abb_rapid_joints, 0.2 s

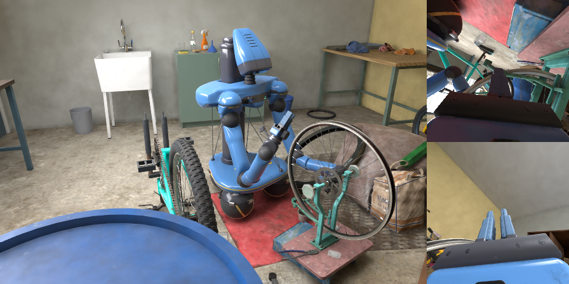R joints 17 26 121 127 -44 63, 501 -216 797, 20 52 83, 10 -85 51, 16. L joints -3 25 74 62 -107 -72, 528 5 269, -25 -84 -48, 96 -15 -25, 0. Torso joints 10. Base. Camera 1401 -1460 1270, -71 59 -38, 65 76 -2
T_ROB_R: MoveAbsJ [17.1,25.9,120.8,126.6,-44.3,62.8], vmax, fine, tool0;
T_ROB_R: g_MoveTo 16.2;
T_ROB_L: MoveAbsJ [-2.7,25.2,73.7,62.4,-106.8,-72.0], vmax, fine, tool0;
T_ROB_L: g_MoveTo 0.0;
Set_torso [9.7];
Set_base [0.0,0.0,0.0];

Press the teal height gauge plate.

T_ROB_R: MoveAbsJ [17.1,25.9,120.9,126.6,-44.3,62.9], vmax, fine, tool0;
T_ROB_L: MoveAbsJ [-2.9,23.7,76.2,64.2,-108.5,-79.5], vmax, fine, tool0;
T_ROB_L: g_MoveTo 0.6;
